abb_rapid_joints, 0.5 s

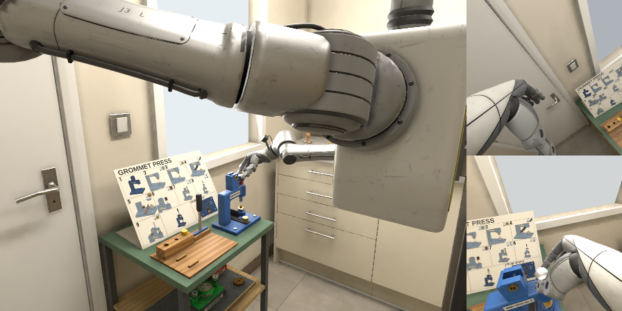R joints 16 56 -31 110 28 -44 91, 660 -326 971, 28 58 -76, 89 -45 -2, 11, tips 16 32 134, 17 70 135, 7 49 68, -11 46 60. L joints 89 64 -37 110 80 -108 61, 617 236 1448, 0 0 -100, -100 0 0, 104, tips 9 10 133, 25 -112 135, 6 -113 135, -11 -113 131. Torso joints 831. Camera -46 585 1342, 62 -75 -24, -77 -63 -1
T_ROB_R: MoveAbsJ [15.7,56.5,-31.3,109.8,28.4,-43.6,91.4], vmax, fine, tool0;
T_ROB_R: g_MoveTo 11.2;
T_ROB_R: Set_thumb [15.5,31.9,133.8];
T_ROB_R: Set_index [17.2,70.0,134.9];
T_ROB_R: Set_middle [7.3,48.6,67.8];
T_ROB_R: Set_ring [-10.8,46.3,60.0];
T_ROB_L: MoveAbsJ [88.5,63.8,-36.9,110.3,80.2,-107.6,60.6], vmax, fine, tool0;
T_ROB_L: g_MoveTo 103.7;
T_ROB_L: Set_thumb [8.8,9.9,133.1];
T_ROB_L: Set_index [24.9,-112.5,134.8];
T_ROB_L: Set_middle [6.5,-112.5,135.3];
T_ROB_L: Set_ring [-11.4,-113.3,131.3];
Set_torso [830.6];

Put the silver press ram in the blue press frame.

T_ROB_R: MoveAbsJ [15.5,55.9,-31.3,109.1,27.9,-43.2,91.2], vmax, fine, tool0;
T_ROB_R: g_MoveTo 0.0;
T_ROB_R: Set_thumb [17.5,47.8,128.9];
T_ROB_R: Set_index [18.2,56.0,130.9];
T_ROB_R: Set_middle [7.2,48.1,68.2];
T_ROB_R: Set_ring [-10.8,45.5,60.6];
